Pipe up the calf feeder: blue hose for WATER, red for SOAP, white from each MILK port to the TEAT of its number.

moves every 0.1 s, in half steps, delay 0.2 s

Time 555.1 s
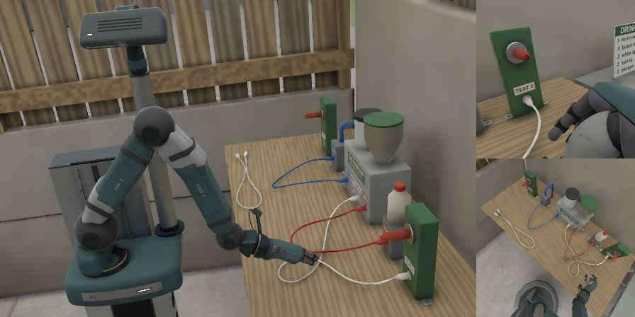C524 R526705529559564550570491429013t515527624i515567625m506544575e438597523

B481500501
B473500501
B466500501
B460500501
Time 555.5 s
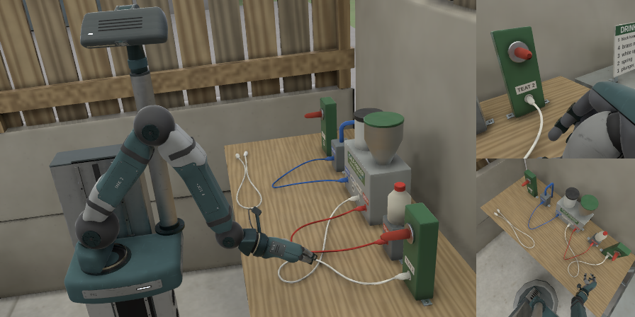C524 R526706537558564550570491430013t515527624i515567625m506544575e438597530

B453500501
B447500501
B442500501
B438500501
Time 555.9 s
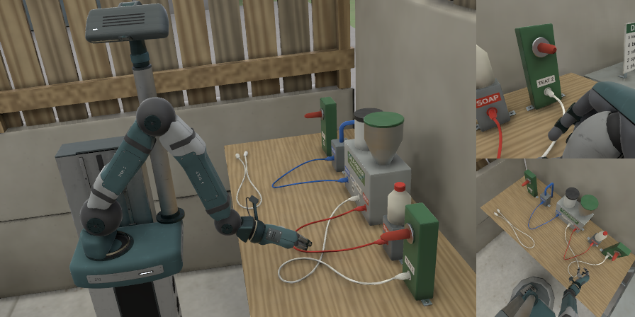C524 R524706554558564550570491430013t515527624i515567625m506544575e436597550

B434500501
B431500501
B430500501
B429500501
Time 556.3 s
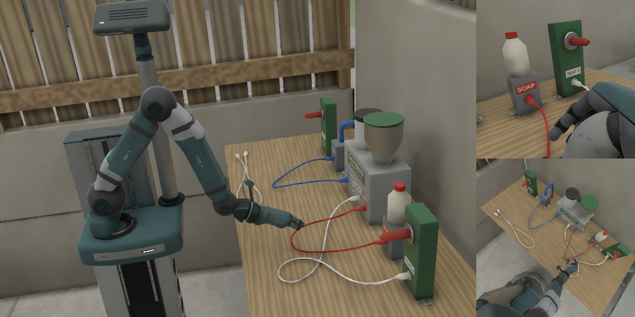C524 R521706586558564550571491430013t515527624i515567625m506544575e433597579

R500500500 B429500501
B430500501
B432500501
B434500501
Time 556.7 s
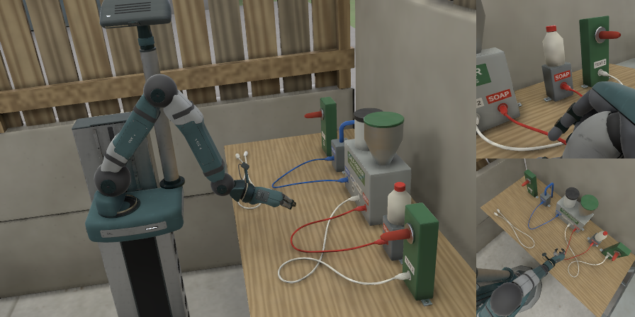C524 R518706613558564550571491430013t515527624i515567625m506544575e430597609

B437500501
B442500501
B447500501
B454500501
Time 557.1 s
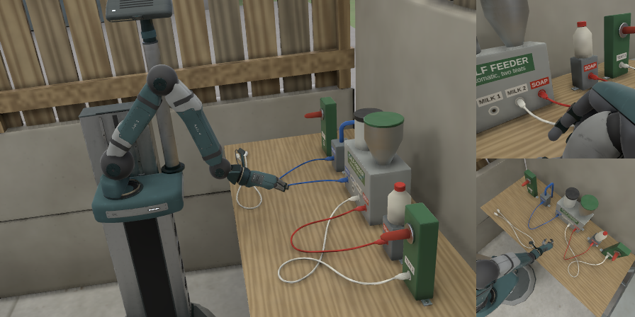C524 R516706642558564550571491430013t515527624i515567625m506544575e427597637

B460500501
B467500501
B473500501
B481500500
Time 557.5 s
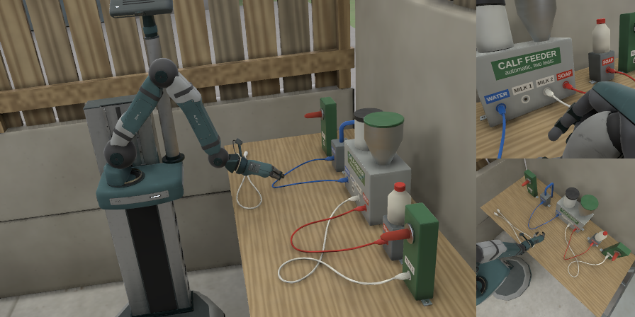C524 R513706663558564551571491430013t515527624i515567625m506544575e425597655

B490500500
B497500502
B500500510
B500500522
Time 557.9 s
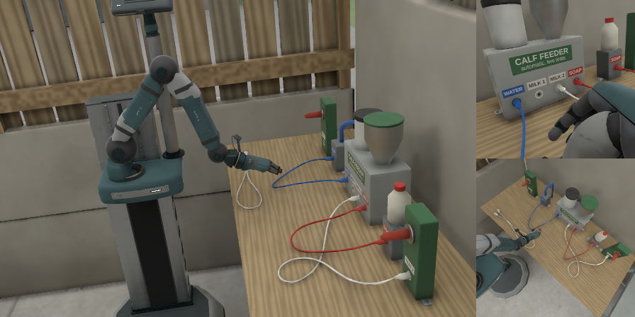C524 R513706669558564551571491431013t515527624i515567625m506544575e425597660

R500498504500500500500 B500500536
B500500548
B500500558
R500500500 B500500566
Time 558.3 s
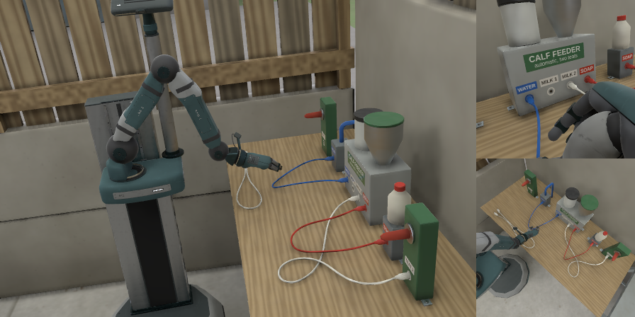C524 R513705680553564555577491437013t515527624i515567625m506544575e426597666

R499500503 B500500572
B500500575
B500500575
B500500572
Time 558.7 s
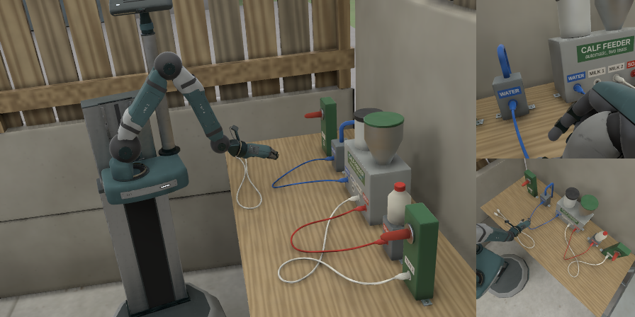C524 R509706709541564565588491454013t515527624i515567625m506544575e427597677

B500500568
B500500561
B500500551
B500500540
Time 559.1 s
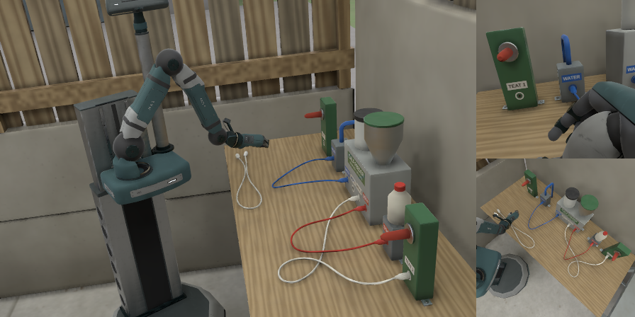C524 R498706740525564573597491475013t515527624i515567625m506544575e426597689

R501500497 B500500527
B500500514
R501500497
hold
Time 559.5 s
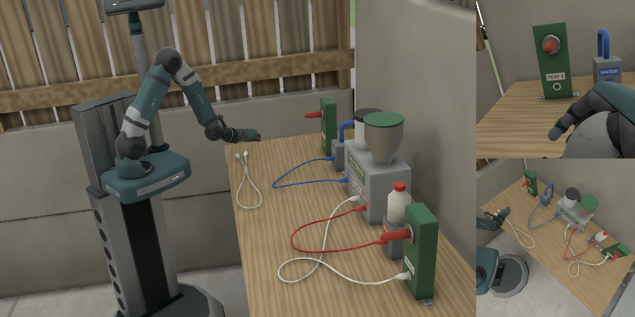C524 R492706750518564575598491484013t515527624i515567625m506544575e424597693

hold
hold
R486514512504498503500
R472530525505496506500
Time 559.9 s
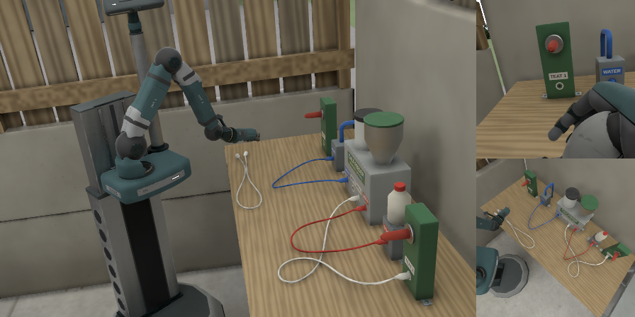C524 R492706750518564575598491484013t515527624i515567625m506544575e424597693

R462540532507494505500
R459542534508494507500
R461542530508496507500
R468542525507496505500
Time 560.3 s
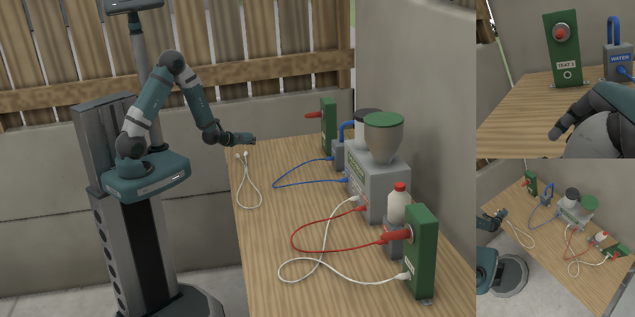C524 R484714757512561579599497487013t515527624i515567625m506544575e427601700

R478542515
R488538508501498502500
R496524504
hold
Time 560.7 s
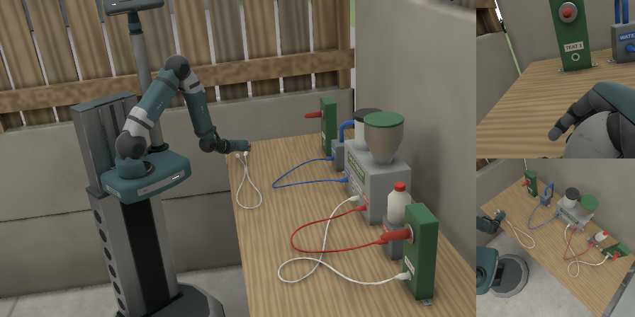C524 R480722760510559580599499489013t515527624i515567625m506544575e431608706

hold
hold
R508506525500498500500
R515514548501494502500
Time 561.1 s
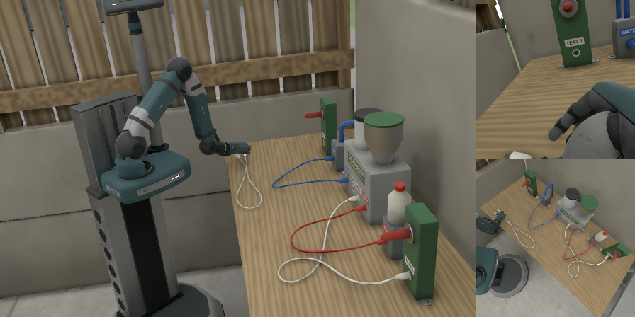C524 R480723760509559580599499489013t515527624i515567625m506544575e431609706

R514526551
R511536537500496500500
R504538518
R501534506
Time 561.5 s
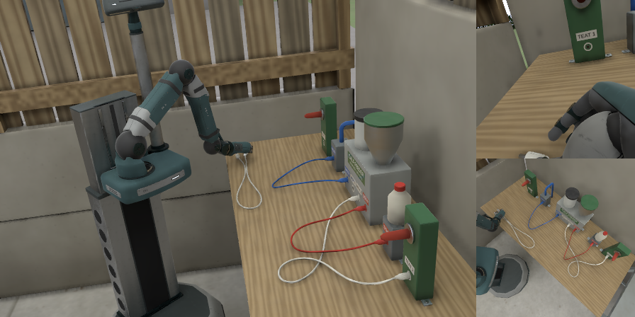C524 R482728770506559581600500492013t515527624i515567625m506544575e433615712

R500518500
R499506498
Rt499504500i500497500
hold
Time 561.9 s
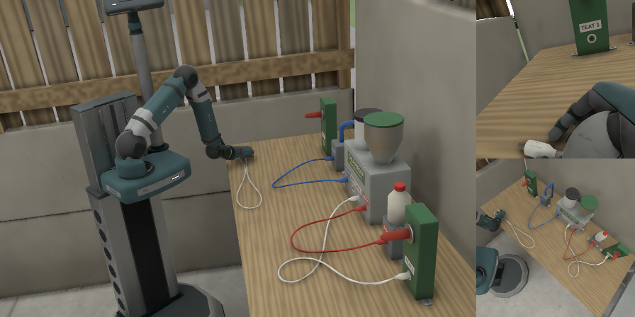C524 R482733771506558581600500493012t517528624i515567625m506544575e435619714

Ri500497500
Rt498503500i500496500
Rt498503500
Rt498503500i500496500
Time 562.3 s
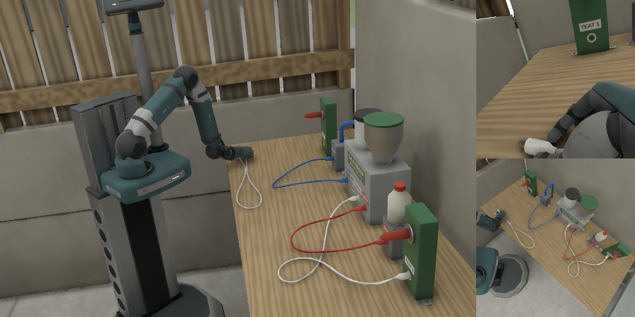C524 R482733771506559581600500493006t517532624i515564625m506544575e435619714

R500500500500500500500t498499500i500500501
Rt500509497i502491497m500500498
Rt501519492i503481492m500500497
Rt503527489i505474488m500500497
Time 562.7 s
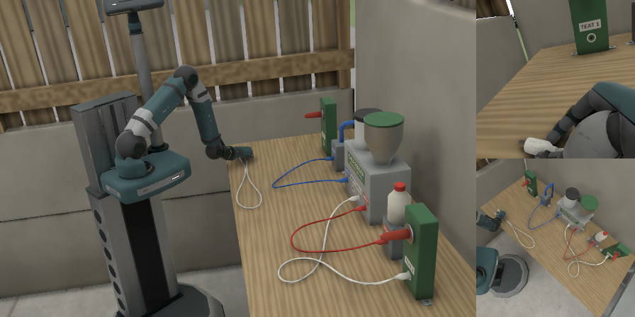C524 R482733771506559581600500493003t516534624i516561625m506544574e435619714

Rt501519493i503482493m500500497
Rt501511497i502490497m500500497
Rt500510497i501491497m500500497
Rm500500497
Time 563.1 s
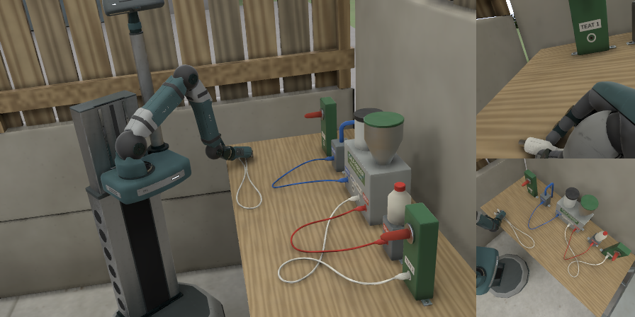C524 R482733771506559581600500493002t516535624i516560625m507544570e435619714

Rm500500497
R500498500
R500484500m500500497
R500468500
R499452498
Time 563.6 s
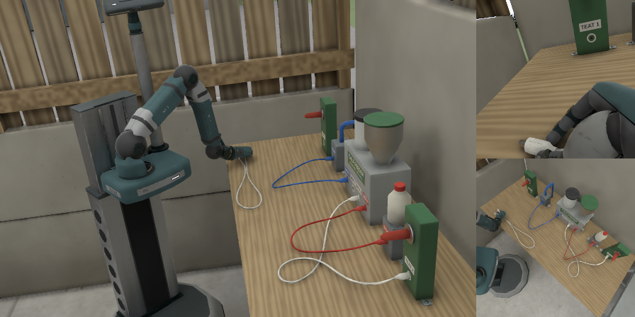C524 R482732771506559581600500493002t516535624i516560625m507544567e434618713

R499444498t501511497m500500497
R500442500
R500450500
R500470500
